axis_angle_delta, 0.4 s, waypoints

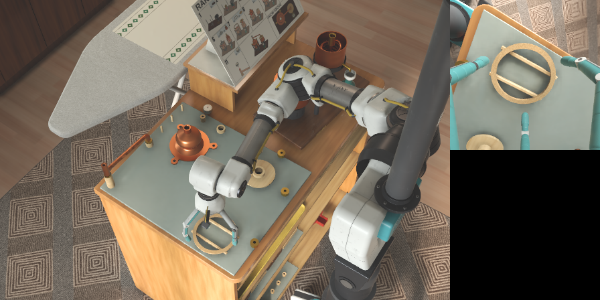R 422 55 50, 0 0 -100, 100 -1 0, 140, tips 0 -76 200, 66 38 200, -66 39 200. Base. Camera -146 678 1615, 37 -45 -81, -81 -58 -4

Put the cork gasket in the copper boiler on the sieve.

position: -0.2 -0.3 -2.6; rotation: 0.11 0.12 0.99 0.5; gripper: 14.0; thumb: 0.0 0.0 0.0; index: 0.0 0.1 0.0; middle: 0.0 0.0 0.0
base: 0.0 0.0 0.0
